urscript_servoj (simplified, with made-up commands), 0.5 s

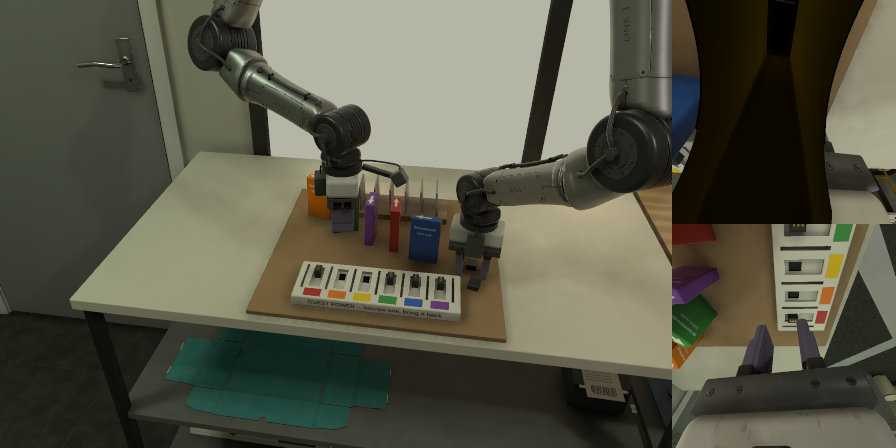R joints 13 31 -84 110 17 -81 -43, 173 -88 145, 0 0 -100, 82 57 0, 32. L joints 20 22 -124 88 6 -60 -44, 18 112 23, 0 0 -100, -29 96 0, 36. Torso joints 650. Base. Camera 887 405 692, -69 -49 -54, -57 82 -1
right: servoj([0.2307, 0.5390, -1.4676, 1.9171, 0.2889, -1.4093, -0.7514])
right: rq_move(169)
left: servoj([0.3404, 0.3772, -2.1607, 1.5432, 0.0979, -1.0471, -0.7752])
left: rq_move(158)
set_torso([0.650])
set_base([0.000, 0.000, 0.0000])

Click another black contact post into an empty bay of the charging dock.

left: servoj([0.3404, 0.3748, -2.1599, 1.5405, 0.0995, -1.0461, -0.7761])
left: rq_move(255)
set_base([0.000, 0.000, 0.0002])
